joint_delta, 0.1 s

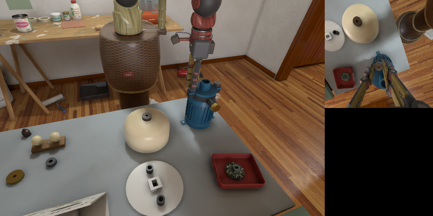R joints -29 19 30 85 0 46 -59, 556 292 203, 0 0 -100, -100 5 0, 25. Torso joints 261. Base. Camera 1147 142 583, -76 5 -64, 4 100 3

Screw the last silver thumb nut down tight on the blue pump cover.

R499500501501500499800496 B500500500
